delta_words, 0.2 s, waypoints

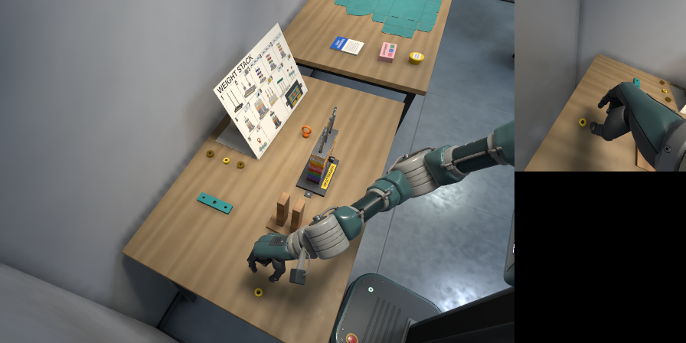R -15 755 213, -18 94 -30, -88 -1 48, 20, tips 15 23 124, 15 71 125, 6 44 74, -10 40 66, -21 39 59. Base. Camera 868, -3 82 57, 100 4 0

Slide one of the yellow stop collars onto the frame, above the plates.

R left 6 down 35 near 4 ccw 2 open 1t500500500i500500500m500500499r500500500l500500500 B500500500
